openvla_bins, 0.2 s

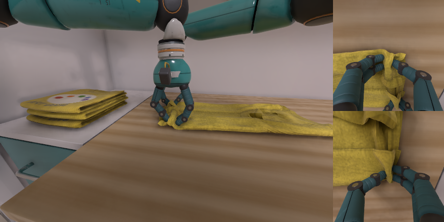R 22 -36 441, -4 93 37, -99 -9 10, 10, tips 0 -12 142, 12 15 145, -12 15 145. L 17 20 304, 4 93 37, -97 -5 24, 16, tips 0 16 143, 12 -17 145, -12 -17 145. Base. Head 0 22. Camera 151, 0 -93 -38

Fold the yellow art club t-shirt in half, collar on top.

130 128 128 128 128 128 49 128 124 129 128 131 129 128 131 129 130 128 127 128 128 128 59 128 128 128 128 129 128 128 128 128 128 128 128 128 128
